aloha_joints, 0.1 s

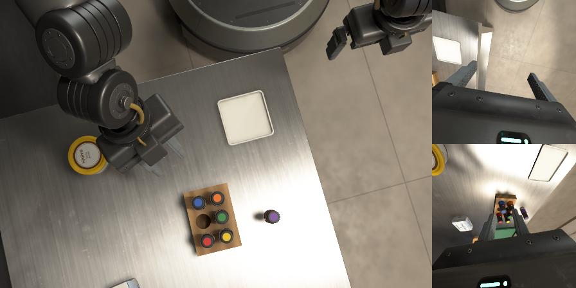R joints -39 141 41 88 -50 32 121, 627 -356 152, 36 24 -90, -38 92 9, 35. L joints 144 -10 -137 81 -37 61 -172, 527 3 161, 0 0 -100, 0 100 0, 110. Torso joints 458. Camera 722 -305 928, -13 4 -99, 26 97 0
[2.521, -0.173, -2.393, 1.414, -0.645, 1.061, -3.008, 1.00, -0.680, 2.453, 0.709, 1.535, -0.865, 0.564, 2.120, 0.32, 0.458]

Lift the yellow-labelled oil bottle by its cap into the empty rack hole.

[2.519, -0.174, -2.394, 1.411, -0.645, 1.063, -3.009, 1.00, -0.789, 2.452, 0.754, 1.456, -0.700, 0.516, 2.035, 0.32, 0.458]
